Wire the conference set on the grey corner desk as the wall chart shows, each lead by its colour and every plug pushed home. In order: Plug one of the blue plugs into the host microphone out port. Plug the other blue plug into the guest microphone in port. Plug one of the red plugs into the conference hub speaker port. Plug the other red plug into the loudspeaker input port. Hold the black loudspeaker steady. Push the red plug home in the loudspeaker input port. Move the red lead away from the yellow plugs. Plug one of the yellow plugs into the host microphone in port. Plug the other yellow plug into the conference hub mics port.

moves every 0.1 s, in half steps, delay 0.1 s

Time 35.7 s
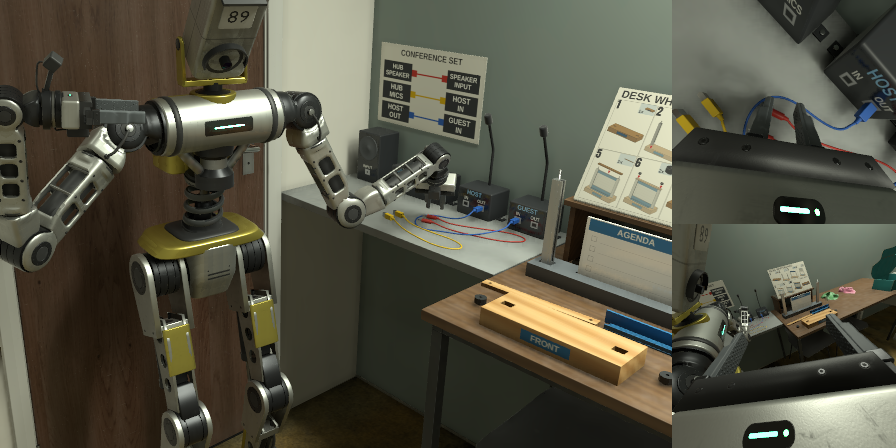C521 R419571566594507533534496406110e360637566 L581675753511583555598500481029e515659695

L499500497500462500500
L499500497500464500500
L499500497500464500500
L499500497500462500500
L498500495500462500500
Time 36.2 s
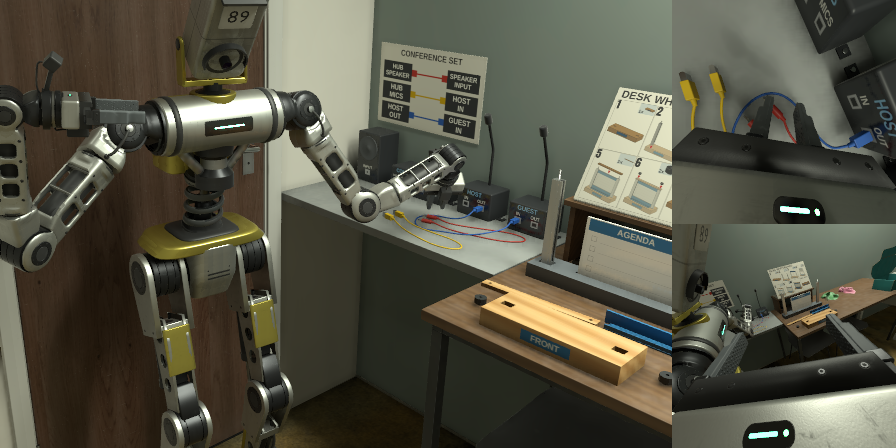C521 R419571566594507533534496406110e360637566 L581675753491583555599500516029e524654693

L498500495500464500500
L499500496500464500500
L499500496500462500500
L499500496500462500500
L499500496500464500500e535464498
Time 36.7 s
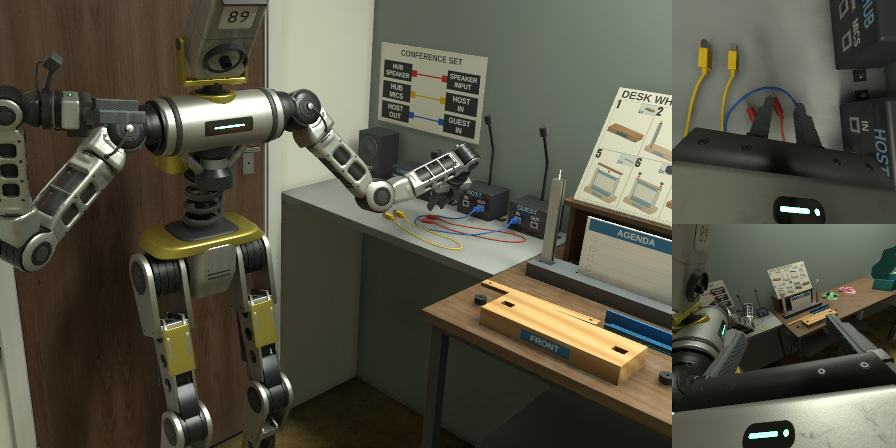C521 R419571566594507533534496406110e360637566 L581675752473583549587500549029e533647693

L500500494500466500500
L500500494500472500500
L499500497500480500500
L500500500500490500500
hold
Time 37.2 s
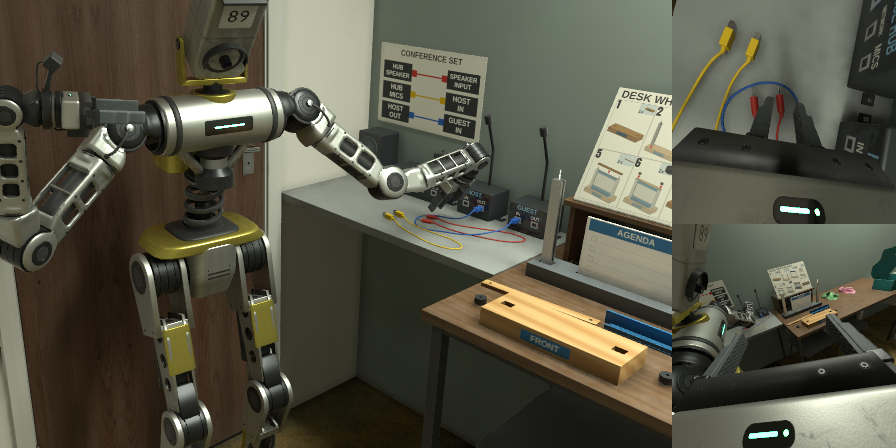C521 R419571566594507533534496406110e360637566 L581675751460583540570500571029e540639693

hold
hold
L497508503
L492516504
L492522504498500499500
L492524504
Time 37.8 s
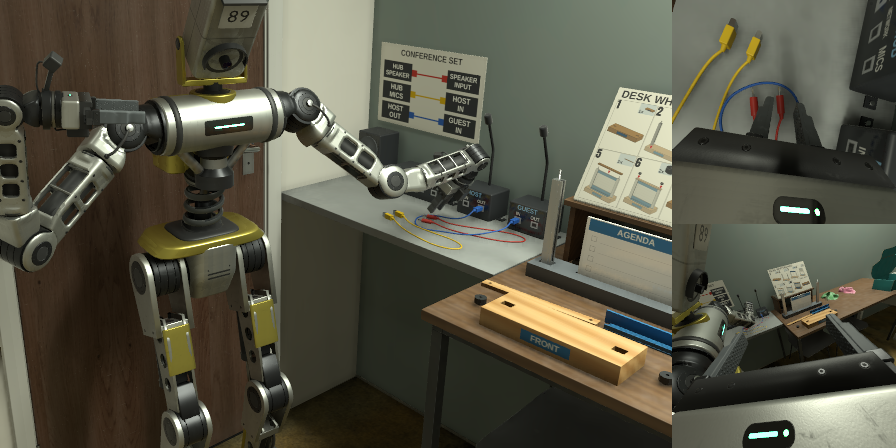C521 R419571566594507533534496406110e360637566 L580677751460583539570500572029e540640694

L495524502
L497520501
hold
hold
hold
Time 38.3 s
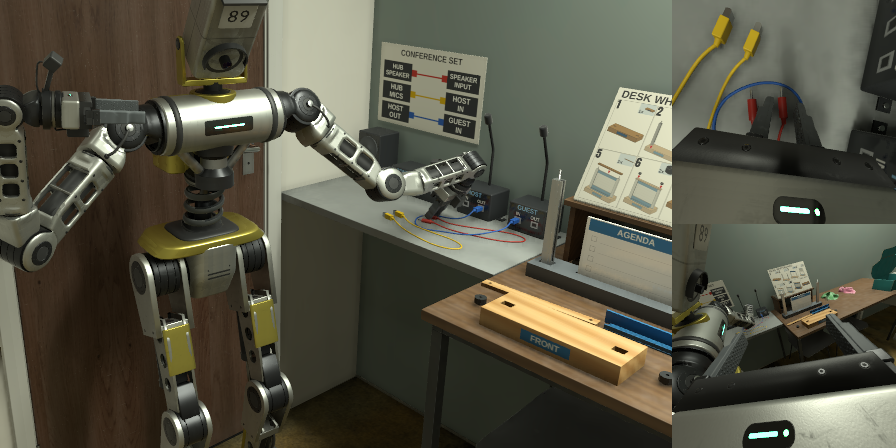C521 R419571566594507533534496406110e360637566 L579682752460583539569500572029e538641694

L500500500500502500471
hold
L500500500500500500500
hold
hold
hold
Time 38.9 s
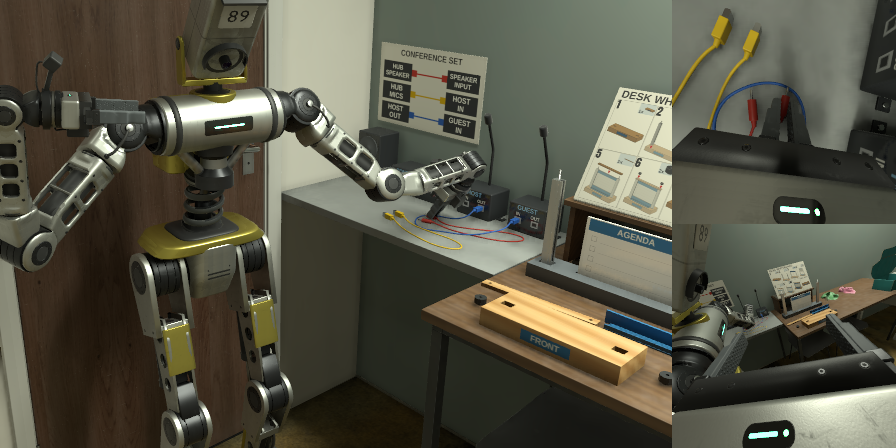C521 R419571566594507533534496406110e360637566 L579682752460583539570500572011e538641694

L500490500500504500500
L499476502500508500500
L495458513501518498500
L488448521502530501500e490516480
L481454529502536501500e489518473
L476468538502536501500e484518479
